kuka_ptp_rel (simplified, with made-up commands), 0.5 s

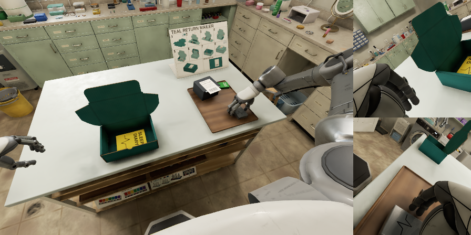R joints 63 73 -121 57 -3 65 43, 541 -531 823, 0 4 -100, 5 100 4, 81, tips 11 2 134, 26 99 136, 7 99 136, -11 44 71. L joints 12 97 -46 116 -44 6 127, 497 363 963, 18 -20 -96, -84 48 -26, 26, tips 15 -29 135, 25 -72 135, 6 -71 135, -12 -72 131. Torso joints 758. Base. Head -19 51. Camera 127 -25 1451, 60 -20 -78, -32 -95 0

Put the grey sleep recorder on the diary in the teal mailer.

R: PTP_REL {A1 -0.07, A2 -0.15, A3 0.00, A4 -0.22, A5 0.07, A6 0.08, A7 -0.02}
R: GRIP(73.3)
R: SET_thumb({thumb_x 0.7, thumb_y 3.1, thumb_z 0.0})
R: SET_index({index_x -0.2, index_y -4.7, index_z 0.0})
R: SET_middle({middle_x 0.0, middle_y -5.9, middle_z 0.0})
L: PTP_REL {A1 0.15, A2 0.00, A3 -0.13, A4 -0.02, A5 -0.05, A6 0.01, A7 0.08}
